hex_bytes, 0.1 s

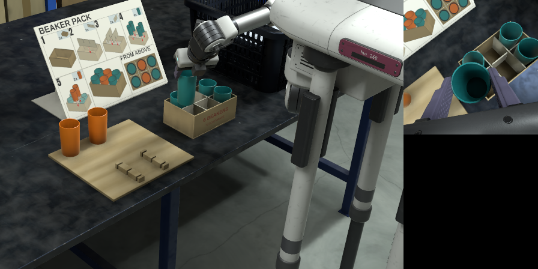R 13 855 1728, -21 77 60, 94 0 33, 53. Camera 1842, 3 52 85, 100 -6 0

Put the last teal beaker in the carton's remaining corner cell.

81D8678197CB80B84190B
